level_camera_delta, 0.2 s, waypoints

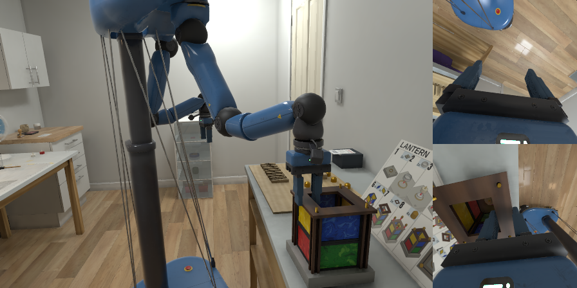R 212 316 670, 0 100 -3, -100 0 -9, 33. L -73 364 1611, 0 100 0, -36 0 93, 94. Base. Camera 512, -1 24 97, 100 5 0

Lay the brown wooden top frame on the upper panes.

R500501500501500500517 L500500500500500499500 B500500500
